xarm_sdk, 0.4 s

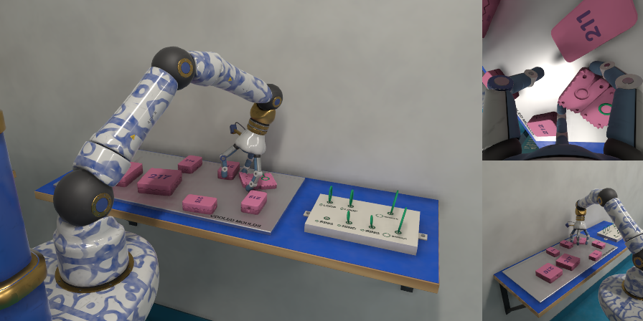R 541 -126 26, -19 29 -94, 49 -80 -35, 84, tips 0 -41 145, 49 26 146, -48 25 147. Base. Camera -530 -577 584, 85 35 -40, 38 -92 0
arm.set_servo_cartesian([540.9, -125.9, 26.3, -159.7, 0.6, 32.0])
arm.set_gripper_position(501)
arm.move_thumb(0.0, -40.6, 145.4)
arm.move_index(48.5, 25.9, 146.3)
arm.move_middle(-47.9, 25.2, 146.7)
base.move(0.0, 0.0, 0.0)

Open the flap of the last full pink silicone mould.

arm.set_servo_cartesian([541.0, -125.9, 41.4, -159.7, 0.5, 32.0])
arm.set_gripper_position(580)
arm.move_thumb(0.0, -58.0, 146.4)
arm.move_index(51.5, 29.9, 146.3)
arm.move_middle(-51.9, 30.2, 146.7)
base.move(-0.1, -0.1, 0.0)
